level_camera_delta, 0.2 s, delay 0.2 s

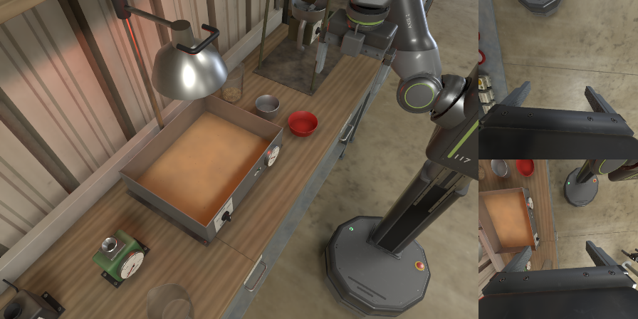R 209 439 525, 0 100 0, 83 0 -56, 110. L 526 925 -98, 0 100 0, 83 0 -56, 110. Camera 1953, -2 81 59, 100 3 0

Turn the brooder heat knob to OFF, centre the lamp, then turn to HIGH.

R501539500500500500500 L500539500500500500500
